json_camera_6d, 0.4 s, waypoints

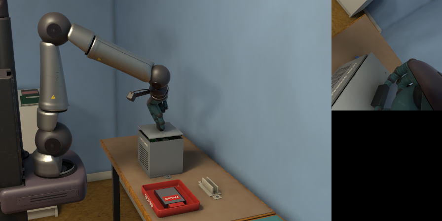R -22 48 1467, 27 89 38, -36 -27 89, 24, tips 16 20 124, 15 73 125, 6 45 63, -10 43 56, -22 41 51. Camera 1493, 1 -96 -29
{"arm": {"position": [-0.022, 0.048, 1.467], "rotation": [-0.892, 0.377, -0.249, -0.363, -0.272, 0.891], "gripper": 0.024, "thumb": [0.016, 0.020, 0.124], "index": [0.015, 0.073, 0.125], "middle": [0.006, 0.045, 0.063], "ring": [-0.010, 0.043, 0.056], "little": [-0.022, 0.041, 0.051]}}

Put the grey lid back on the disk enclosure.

{"arm": {"position": [-0.021, 0.050, 1.467], "rotation": [-0.902, 0.332, -0.275, -0.372, -0.277, 0.886], "gripper": 0.009, "thumb": [0.016, 0.040, 0.120], "index": [0.017, 0.054, 0.121], "middle": [0.006, 0.045, 0.063], "ring": [-0.010, 0.043, 0.055], "little": [-0.021, 0.041, 0.051]}}
